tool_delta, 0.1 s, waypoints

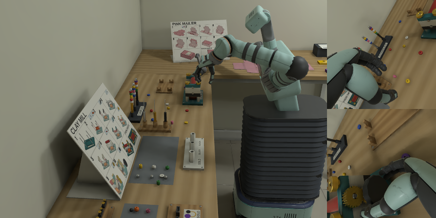R 157 721 1891, -10 1 -100, -67 74 7, 69, tips 13 -1 104, 20 80 105, 5 80 105. L 172 556 1457, 0 100 0, 86 0 -51, 39, tips 13 -14 104, 20 -65 105, 5 -66 105. Base. Camera 783, -1 43 90, 100 2 0

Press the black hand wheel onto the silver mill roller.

R500500485500501500491t500507501i500498500m500497500 L500500500500501500501t500500500i500500500 B500500501
